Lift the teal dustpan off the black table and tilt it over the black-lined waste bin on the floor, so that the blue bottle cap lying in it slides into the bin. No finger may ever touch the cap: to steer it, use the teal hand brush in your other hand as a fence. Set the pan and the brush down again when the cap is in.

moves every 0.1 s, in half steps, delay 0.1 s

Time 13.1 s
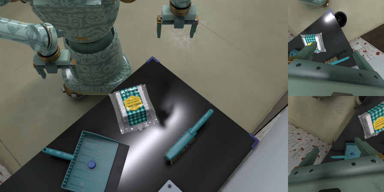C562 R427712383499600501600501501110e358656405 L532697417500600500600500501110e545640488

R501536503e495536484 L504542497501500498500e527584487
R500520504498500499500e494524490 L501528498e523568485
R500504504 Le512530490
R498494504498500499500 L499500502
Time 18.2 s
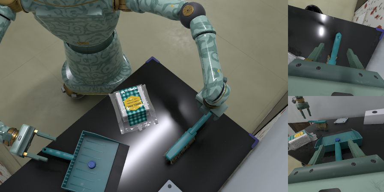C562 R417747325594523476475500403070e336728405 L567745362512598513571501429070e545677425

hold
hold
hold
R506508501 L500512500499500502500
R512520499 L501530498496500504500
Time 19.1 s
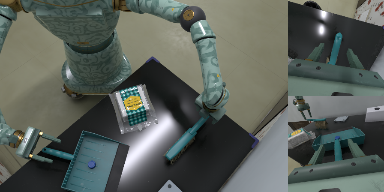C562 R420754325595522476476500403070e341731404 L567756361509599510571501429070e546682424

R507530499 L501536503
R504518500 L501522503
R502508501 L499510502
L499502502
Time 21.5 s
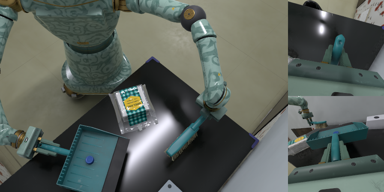C562 R423747324596512476475500403022e342733405 L567753362509599510570501429021e546681425

hold
R499496502497500496500
hold
hold
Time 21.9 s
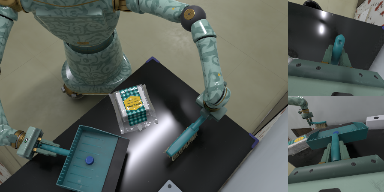C562 R423747324596511475475500403022e342733404 L567753362509599510570501429021e546681425

hold
hold
L499494502
R499494502
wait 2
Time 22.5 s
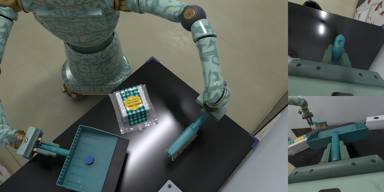C562 R423747324596511476475500403022e343733404 L567752362509599510570501429021e546681425

R500496504 L497496501
hold
L499494502
R500494504 L501492503496502503500
R503494508500498496500 L502490505496508503500
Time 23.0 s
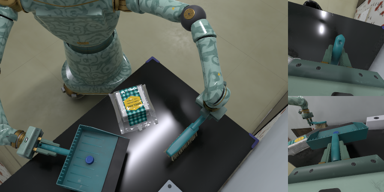C562 R423747324596511476475500403022e342733405 L567752362509599510570501429021e546681425

R502492514 L503484508499512502500
R504492518498496495500 L504480509499516502500
R504490522498494495500 L504474509499520502500
R508488529499492493500e487498507 L506470514499524502500
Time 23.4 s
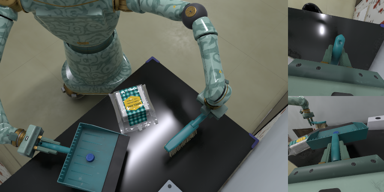C562 R423747326597510477477500403022e341734405 L568750363509599509564501423021e548680427

R510488534499492493500e484502510 L507466517499528502500e516496526
R511488539497492492500e485508512 L506460519499534502500e517498529
R512488542497492492500e484514514 L504460518499536502500
R512488547499490493500e487514513 L501458521501538503500
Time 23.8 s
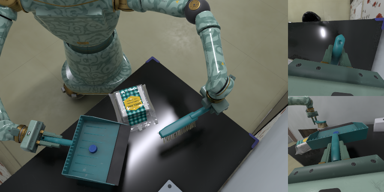C562 R425745333598506483482500402022e338734407 L569744366510599508546502411021e551678432

R514488547499488493500e488514514 L498458521501538503500
R514488547497488492500e491514513 L496458521501538503500
R516488548498490490500e491514513 L496458521501538503500
R515488550500490491500e492514516 L494458521501538503500
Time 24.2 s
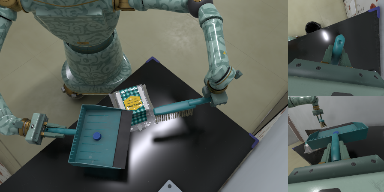C562 R428743342600502490490500400022e335737410 L569735370512599506519504402021e554677438

R516490553500488491500e493516514 L488458523500538500500
R516490553500488491500e494516513 L484460523502538501500
R518492554500488491500e495518513 L482462522502538501500
R518490554498488490500e497516514 L478460522502536501500
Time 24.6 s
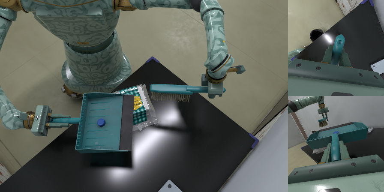C562 R432742353600497498498501400022e333739412 L567727374513599503490505401021e556677445

R518492558498486490500e497516514 L475460523502538501500
R518492558500486491500e497516514 L470460523504538502500
R518492558502486492500e499518515 L466462523504538502500
R519492561500488491500e501518516 L461462525502538501500
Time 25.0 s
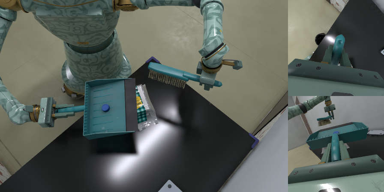C562 R435741365599492508508500400022e332742415 L562720378514599501462506408021e558677450

R519492564501486489500e502518514 L456464525503538499500
R519494565501486489500e504518515 L452464525504536500500
R520492566503484490500e504520513 L445464524504538500500
R519492568503484490500e506520514 L438464525504538500500
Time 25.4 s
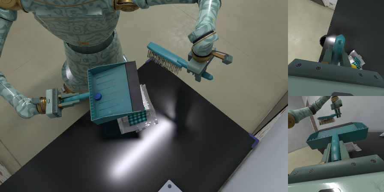C562 R439740378598487518518500402022e332745418 L553712383516599498438508422021e559676453

R519492565503486490500e507520513 L435468523503536499500
R516492562503486490500e507518513 L434470520502532501500
R515494559502486492500e510516512 L436474519504530502500
R514494552502488492500 L440476517504526500500
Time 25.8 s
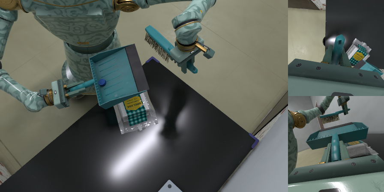C562 R443739391594481528528500404022e333749420 L540706387516599494419510442021e558673455

R512494547502490492500 L444480514503522499500
R510494538502492492500 L451484513502518501500
R507494530501492494500 L461488511504514502500
R506494523502494496500 L471490508502510501500
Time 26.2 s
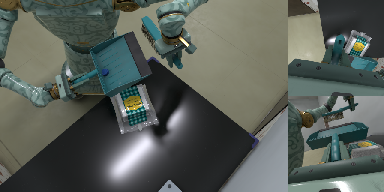C562 R446738401591477535536500407022e335752422 L529702390516598493411511457021e556668454

R504496515 L481492506502506501500
R502498510502498496500 L489494504502504501500
hold
hold
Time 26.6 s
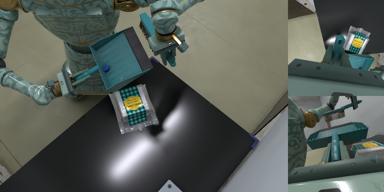C562 R447738404590476537538500408022e336752423 L525701391516598492408512462021e555666453

L500498504504500500500
hold
L499496502
hold
